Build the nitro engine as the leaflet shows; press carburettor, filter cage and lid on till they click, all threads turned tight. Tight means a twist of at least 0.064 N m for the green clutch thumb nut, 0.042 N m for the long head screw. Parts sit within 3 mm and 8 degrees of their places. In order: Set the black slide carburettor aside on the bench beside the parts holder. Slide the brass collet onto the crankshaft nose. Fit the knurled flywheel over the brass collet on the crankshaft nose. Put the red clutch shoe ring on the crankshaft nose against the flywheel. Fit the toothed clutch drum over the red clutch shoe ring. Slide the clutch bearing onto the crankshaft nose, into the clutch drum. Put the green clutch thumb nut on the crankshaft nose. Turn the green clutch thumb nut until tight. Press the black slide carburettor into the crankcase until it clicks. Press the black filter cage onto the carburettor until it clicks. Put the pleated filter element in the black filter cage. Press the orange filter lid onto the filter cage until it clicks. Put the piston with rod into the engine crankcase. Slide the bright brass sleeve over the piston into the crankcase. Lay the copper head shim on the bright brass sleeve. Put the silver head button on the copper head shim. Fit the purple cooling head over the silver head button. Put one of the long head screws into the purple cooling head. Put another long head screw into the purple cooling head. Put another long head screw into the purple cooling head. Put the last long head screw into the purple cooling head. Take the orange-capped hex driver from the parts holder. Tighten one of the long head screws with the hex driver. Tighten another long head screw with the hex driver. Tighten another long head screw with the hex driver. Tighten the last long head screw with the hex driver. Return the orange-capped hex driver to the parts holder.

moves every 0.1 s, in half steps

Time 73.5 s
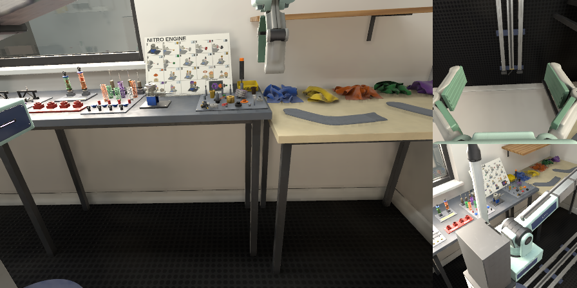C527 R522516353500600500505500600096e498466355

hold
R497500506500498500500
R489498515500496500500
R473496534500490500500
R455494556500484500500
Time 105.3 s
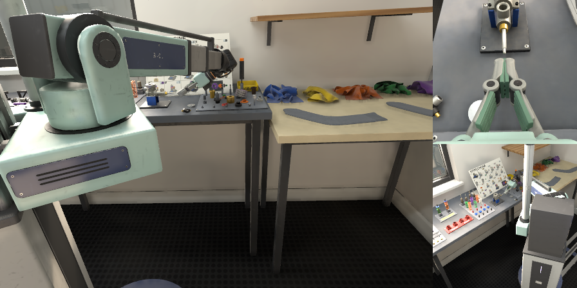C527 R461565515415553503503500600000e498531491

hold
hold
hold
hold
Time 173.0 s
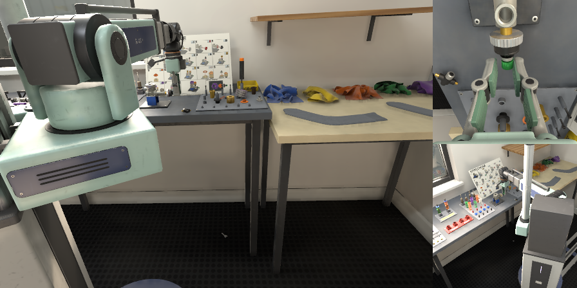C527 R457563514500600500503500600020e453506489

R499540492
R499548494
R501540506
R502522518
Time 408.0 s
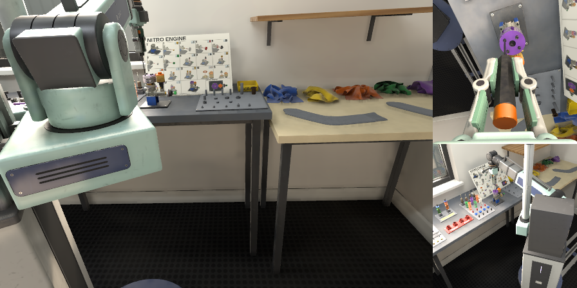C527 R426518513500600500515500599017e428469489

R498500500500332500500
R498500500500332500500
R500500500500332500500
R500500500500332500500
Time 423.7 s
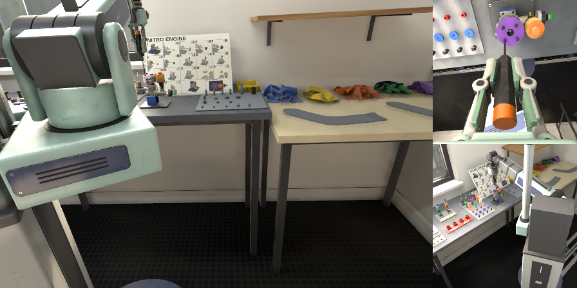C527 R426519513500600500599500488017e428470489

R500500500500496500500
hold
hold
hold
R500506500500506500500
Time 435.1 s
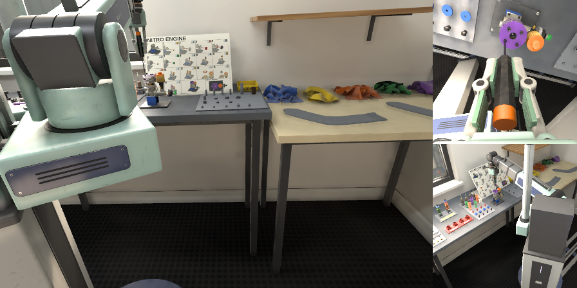C527 R426520513500600499596500529017e428470490

hold
hold
R500500502500488500500
R500496502500470500500
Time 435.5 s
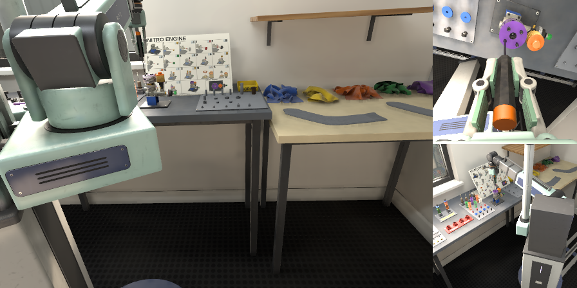C527 R426520513500600500596500529017e428470489

R500494502500428500500
R500494500500388500500
R500496498500356500500
R500498500500342500500
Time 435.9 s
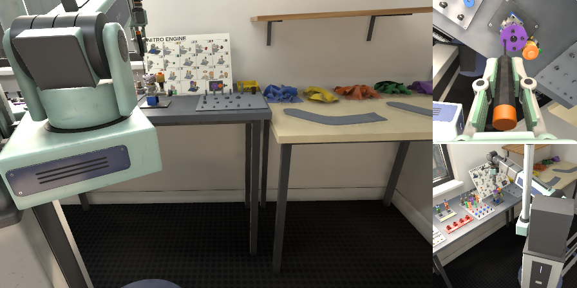C527 R426519513500600500572500570017e428470489

R500500500500336500500
R500500500500332500500
R500500500500332500500
R500500500500332500500
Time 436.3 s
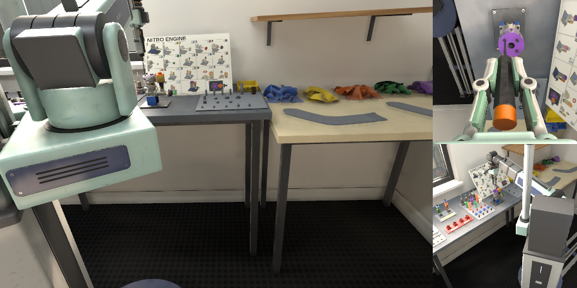C527 R426519513500600500493500600017e428470489

R500500500500332500500
R500500500500332500500
R500500500500332500500
R500500500500332500500
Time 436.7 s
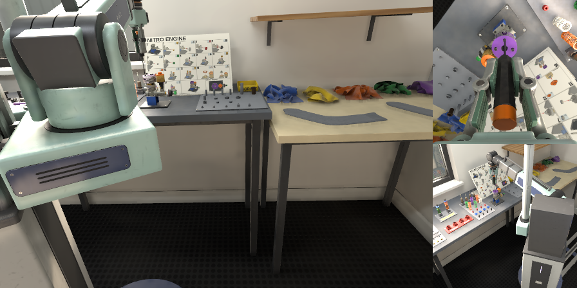C527 R426519513500600500418500557017e428470489

R500500500500330500500
R500500500500330500500
R500500500500330500500
R500500500500332500500
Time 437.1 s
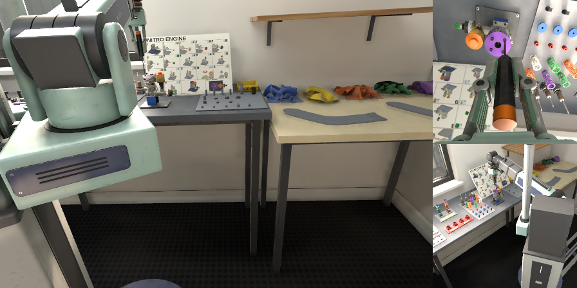C527 R426519513500600500404500472017e428470489

R500500500500332500500
R500500500500332500500
R500500500500332500500
R500500500500332500500
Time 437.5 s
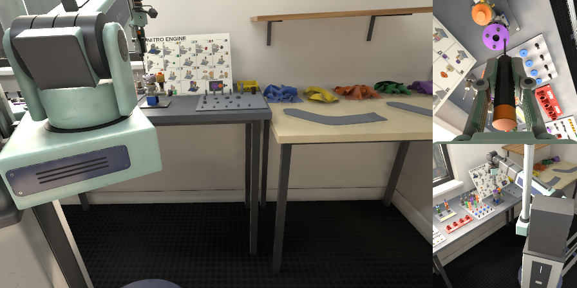C527 R426519513500600500461500408017e428470489

R500500500500332500500
R500500500500332500500
R500500500502330500500
R500500502500330500500
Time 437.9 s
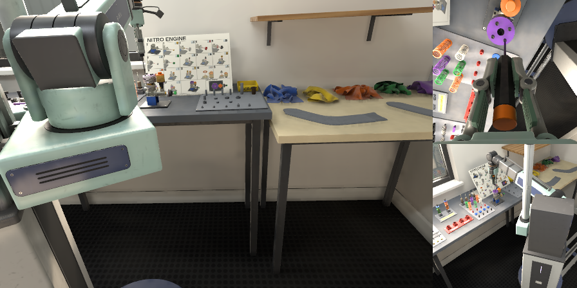C527 R426519513500600500547500412017e428470489

R500500502500330500500
R500498500500340500500
R500500500500382500500
R500498500500430500500
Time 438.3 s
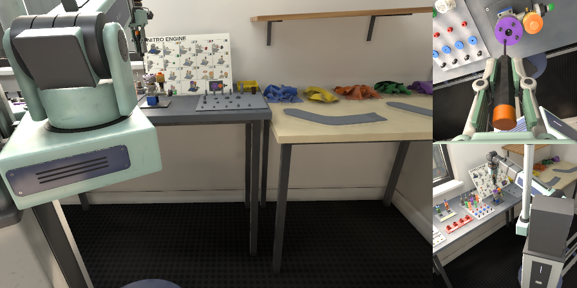C527 R426519513500600500597500476017e428470489

R500500500
hold
R500500500500496500500
hold
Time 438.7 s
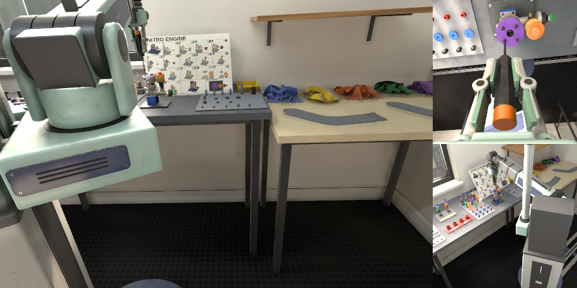C527 R426519513500600500599500489017e428470489

hold
R500506498500506500500
R500512498500516500500
R500512498500538500500
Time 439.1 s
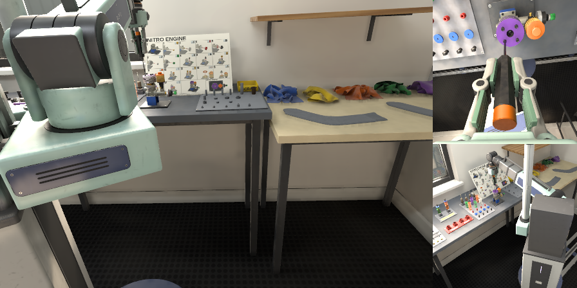C527 R426520513500600500599500485017e428470489

R500508498500560500500
R500508500500578500500
R500508500500588500500
R498508500500592500500
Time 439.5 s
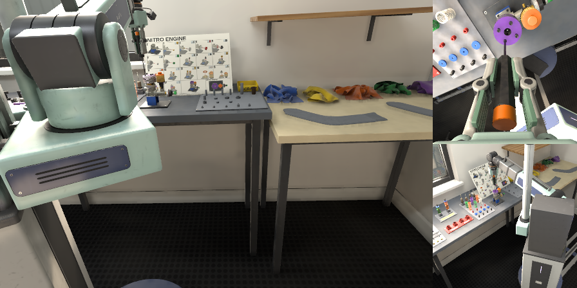C527 R426520513500600500586500449017e428470489

R498508500500592500500
R498508500500594500500
R498508500500590500500
R500508500500576502500
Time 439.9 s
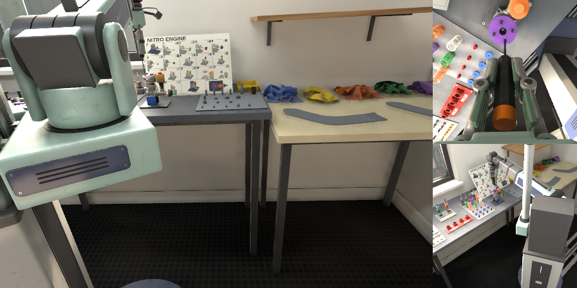C527 R426520513500600500552500415017e428471489

R500506502500558500500
R500506502500544502500
R500506502500536500500
R500506500500532500500
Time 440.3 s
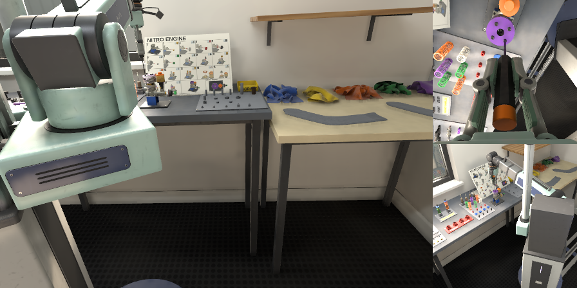C527 R426520513500600500530500405017e428471489

R498506500500534500500
R500506500500550500500
R500506500500568500500
R500506500500582500500
